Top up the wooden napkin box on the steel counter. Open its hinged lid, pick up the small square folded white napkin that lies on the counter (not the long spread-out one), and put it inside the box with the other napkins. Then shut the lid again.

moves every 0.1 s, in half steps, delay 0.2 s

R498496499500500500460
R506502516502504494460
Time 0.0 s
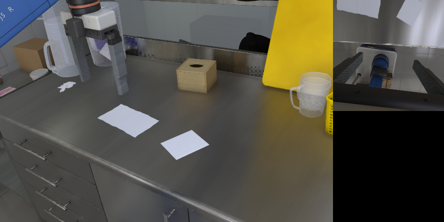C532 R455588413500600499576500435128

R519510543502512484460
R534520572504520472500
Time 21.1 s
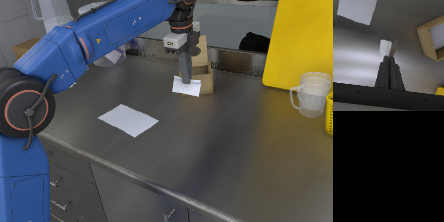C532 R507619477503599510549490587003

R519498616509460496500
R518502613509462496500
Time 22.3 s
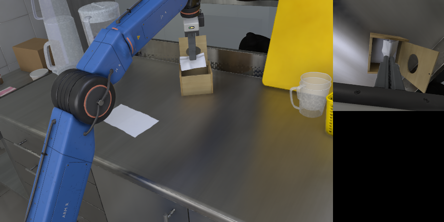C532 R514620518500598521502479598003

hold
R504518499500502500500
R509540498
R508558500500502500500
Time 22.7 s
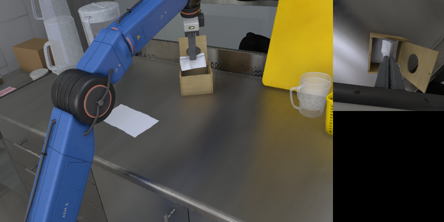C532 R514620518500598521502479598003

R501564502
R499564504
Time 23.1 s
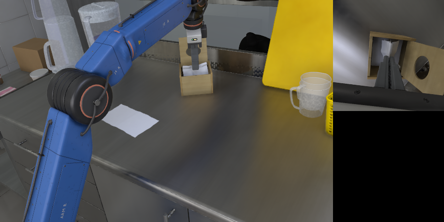C532 R515634519500598521504479598003

R498530501500500500534
R498514499
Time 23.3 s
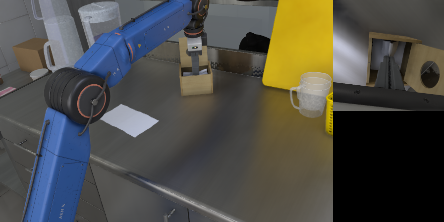C532 R515639519500598521504479598003

R498502499
hold
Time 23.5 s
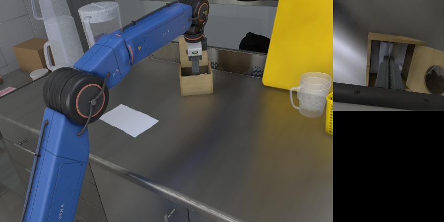C532 R515643519500598521504479598003

hold
hold
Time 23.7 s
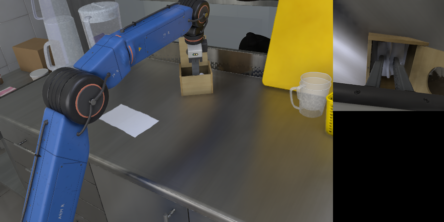C532 R515643519500598521503479598037

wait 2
R499464498
R497430497501500498500
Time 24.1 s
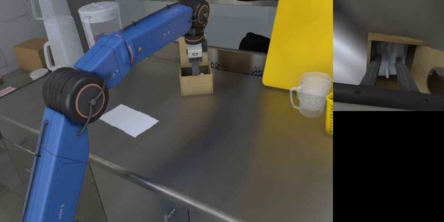C532 R515643519500598521503479598037

R496408501505500497500
R497402510513500499500
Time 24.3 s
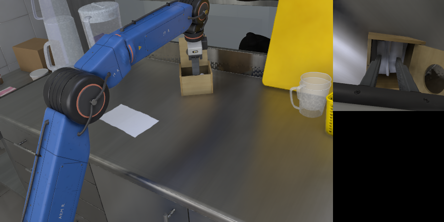C532 R515636519501598521503479598037

R498398520525500499500
R500398531538500498500
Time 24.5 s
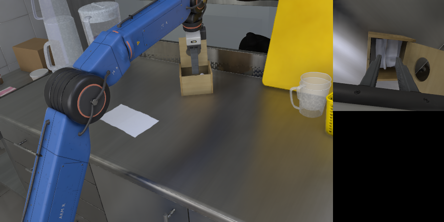C532 R515626520501597525503475597037

R498404543540500499500
R500424552536500498500
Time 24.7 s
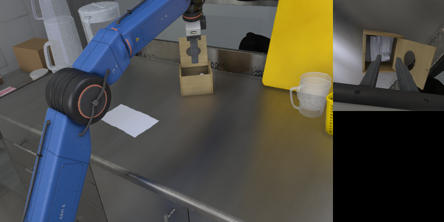C532 R515616523502593537503463593037

R500458560523500498500
R500488560
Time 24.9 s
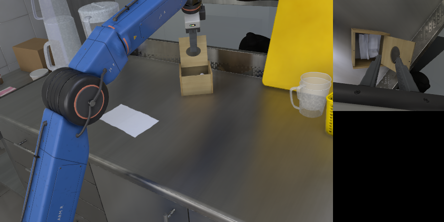C532 R515608529502587549503451587037

R502518552504500501500
R499528533
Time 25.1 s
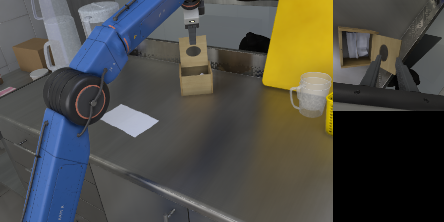C532 R516607535502585552503448585037

R498518516
hold
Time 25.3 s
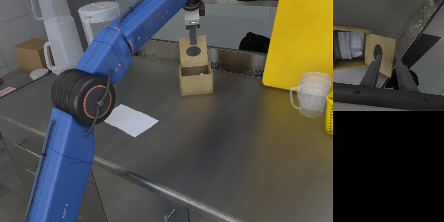C532 R516610539502585553503447585037

hold
hold
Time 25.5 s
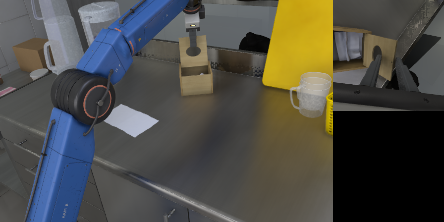C532 R516611540502585553503447585037

R496494486
R494494476500498500500
R495492465
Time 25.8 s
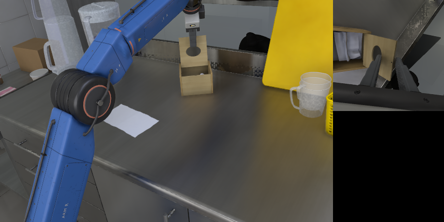C532 R516611540502585553503447585037

R496498462
R497500460
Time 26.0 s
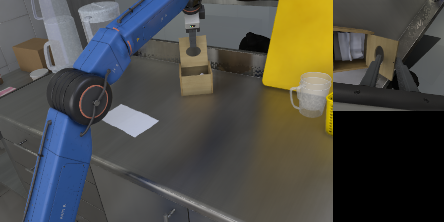C532 R515611536501585553502447585037

R496500462
R496498455
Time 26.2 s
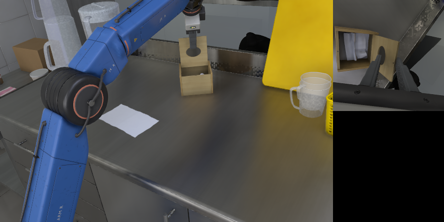C532 R515611531501585553502447585037

R494496446
R496508447
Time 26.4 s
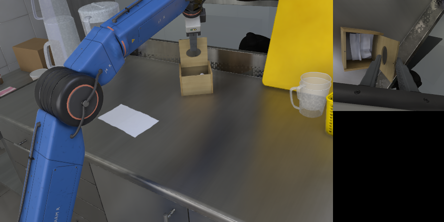C532 R515611528501585553502447585037

R497524453
R496534462
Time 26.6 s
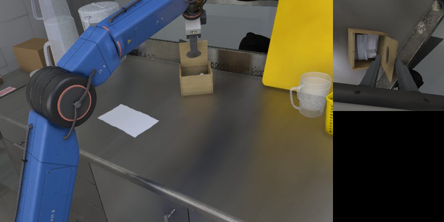C532 R515612521501585553502447585037

R495536465
R497538472
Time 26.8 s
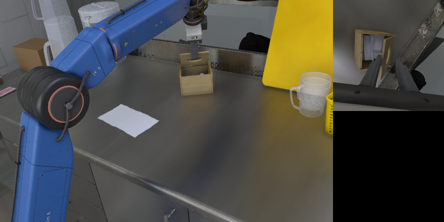C532 R515616517501585553502447585037

R496534476
R497530482
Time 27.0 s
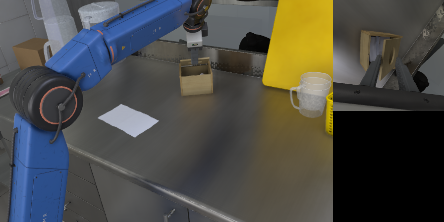C532 R515621514501585553502447585037

R497524487
R497516489
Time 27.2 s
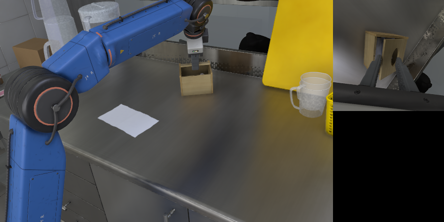C532 R515624512501585553502447585037

R498510491
R499504489
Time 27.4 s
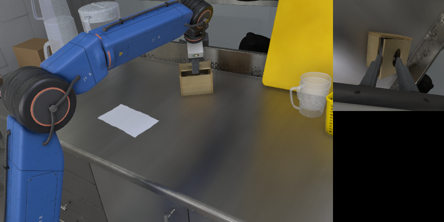C532 R515627511501585553502447585037

R497502487
R496496484
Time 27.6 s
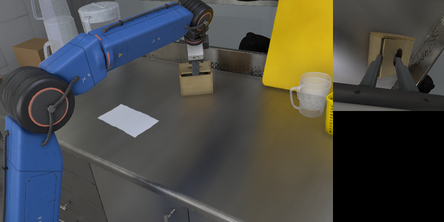C532 R515628510501585553502447585037

R496496484
R497494489
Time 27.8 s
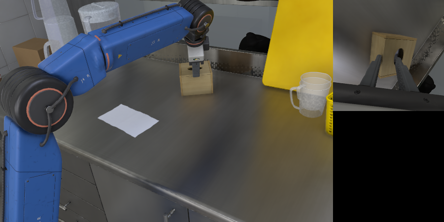C532 R515628508501585553502447585037

hold
hold
